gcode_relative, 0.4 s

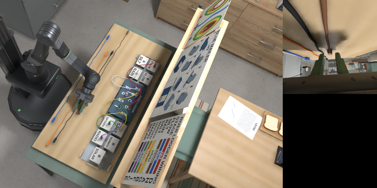R 487 -160 40, 0 -82 -57, 100 0 -1, 26. Base. Camera 859 -644 1667, -4 43 -90, 90 41 16

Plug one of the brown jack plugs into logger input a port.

G91 G1 X-0.5 Y-3.4 Z-3.8 A0.0 B0.0 C0.0 S0.0
